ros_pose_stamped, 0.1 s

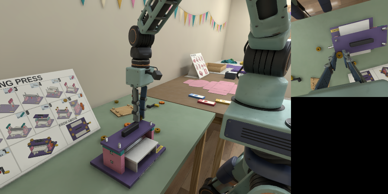R 387 164 929, 1 1 -100, -4 100 1, 24. Base. Camera 43 638 1203, 53 -79 -33, -83 -56 3
pose: {position: {x: 0.3870, y: 0.1643, z: 0.9290}, orientation: {x: -0.019, y: 1.000, z: 0.005, w: 0.003}}
gripper: {position: 0.0238}
base: {forward: 0.0000, left: 0.0000, turn_left: 0.000}

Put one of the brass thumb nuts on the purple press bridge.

pose: {position: {x: 0.3862, y: 0.1664, z: 0.9250}, orientation: {x: -0.072, y: 0.997, z: 0.008, w: -0.001}}
gripper: {position: 0.0370}
base: {forward: 0.0000, left: 0.0001, turn_left: 0.000}
